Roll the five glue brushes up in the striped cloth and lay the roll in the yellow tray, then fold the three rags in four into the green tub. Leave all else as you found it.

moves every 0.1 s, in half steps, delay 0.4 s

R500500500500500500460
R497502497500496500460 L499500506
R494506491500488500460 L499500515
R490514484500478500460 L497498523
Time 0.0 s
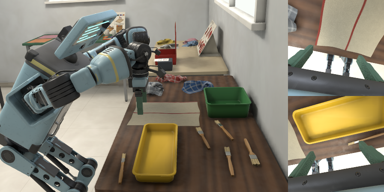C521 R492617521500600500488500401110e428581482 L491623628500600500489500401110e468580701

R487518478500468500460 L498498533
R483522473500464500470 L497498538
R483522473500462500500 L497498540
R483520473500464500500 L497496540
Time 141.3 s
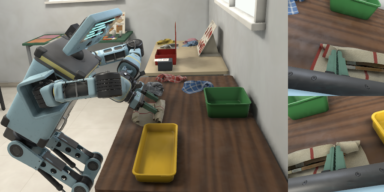C521 R507652589583555491489500401002e461592523 L509653631583556491489500401002e481597707

hold
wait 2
R502502500500500500514 L500500500500500500514
hold
hold
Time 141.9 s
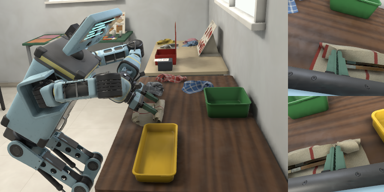C521 R506652589583556491489500401002e462593523 L509653630583556491489500401002e482598707

hold
hold
hold
hold
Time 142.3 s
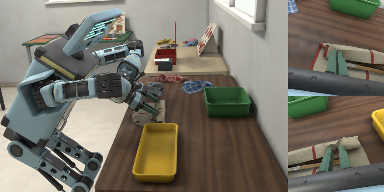C521 R506653589583556491489500401016e462593523 L509653630583556491489500401002e482598707

hold
R490498500501500504500 L492500502501502504500
R478498501500500510500 L482498504502502510500
R468496503502500516500e496496499 L472496505502500516500e496484507
R462494503503502522500e492482494 L466494506503500522500e494480508
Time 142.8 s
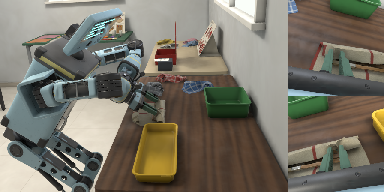C521 R506653589583556491489500401016e462593523 L509653630583556491489500401016e482598707

R464494502503502528500 L468492505504500526500
R468492503503500532500 L470490505503500532500
R472486505503500532500 L474484502503500532500
R472486503503498532500 L476486502505502532500
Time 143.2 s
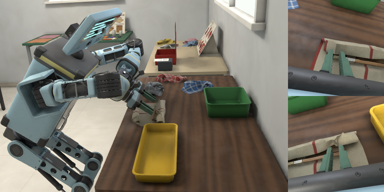C521 R501652590577563491488500401016e461592522 L504653631577563491488500401016e481596708

R476488504500490527500 L480488503508510527500e491478512
R482490504495480524500 L486490501509518522500
R486492503493476522500e490486492 L488490501511522520500
R486490503493478522500 L488490501513524520500
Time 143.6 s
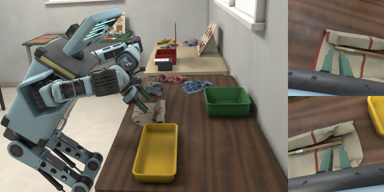C521 R494650590561579492488499401016e459588520 L498650632561579493488501401016e479593710

R486490501493478522500 L488492501513524520500
R486490501492476520500 L488492501512522518500
R486490501494476520500 L488490501512524518500
R486490501493476522500 L488490501513524520500
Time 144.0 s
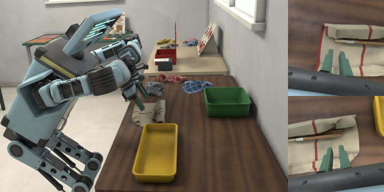C521 R490648591546589497503495400016e457586518 L494648632546588492474505404016e478589713

R486490501493476522500 L488490503513522520500
R486490501492478520500 L488490503510522518500
R488492501493482516500 L490490502510518516500
R490494502497486513500 L492494502507514513500
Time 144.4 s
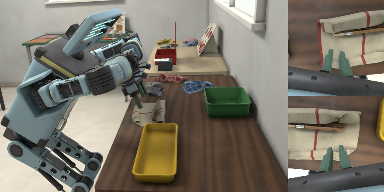C521 R487645591532595499521492403016e456584517 L492646632532595494456509411016e477588713

hold
L498500500
hold
hold
